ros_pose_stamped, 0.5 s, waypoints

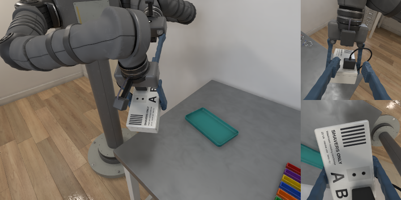R 635 -132 214, -20 36 -91, -80 -59 -6, 89. L 594 -112 318, 44 -66 -61, -85 -53 -4, 53. Camera 934 -385 511, -60 54 -59, 68 74 -2
right_pose: {position: {x: 0.6346, y: -0.1318, z: 0.2137}, orientation: {x: -0.876, y: 0.434, z: 0.171, w: 0.120}}
right_gripper: {position: 0.0889}
left_pose: {position: {x: 0.5945, y: -0.1118, z: 0.3182}, orientation: {x: 0.781, y: -0.442, z: 0.395, w: 0.196}}
left_gripper: {position: 0.0528}

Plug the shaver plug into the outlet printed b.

right_pose: {position: {x: 0.6238, y: -0.0974, z: 0.1223}, orientation: {x: -0.939, y: 0.336, z: 0.058, w: 0.042}}
right_gripper: {position: 0.0791}
left_pose: {position: {x: 0.5406, y: -0.0509, z: 0.2674}, orientation: {x: 0.870, y: -0.363, z: 0.321, w: 0.093}}
left_gripper: {position: 0.0906}
